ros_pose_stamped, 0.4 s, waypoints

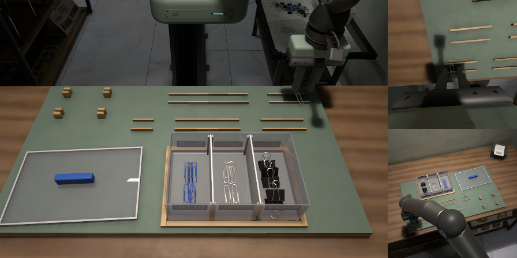R 517 292 69, 0 0 -100, 0 -100 0, 23. Camera 1021 41 519, -64 0 -77, 0 100 0
pose: {position: {x: 0.5168, y: 0.2924, z: 0.0691}, orientation: {x: -1.000, y: 0.000, z: 0.001, w: 0.001}}
gripper: {position: 0.0232}

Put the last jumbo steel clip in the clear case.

pose: {position: {x: 0.5125, y: 0.2948, z: 0.0369}, orientation: {x: -1.000, y: 0.001, z: -0.002, w: 0.000}}
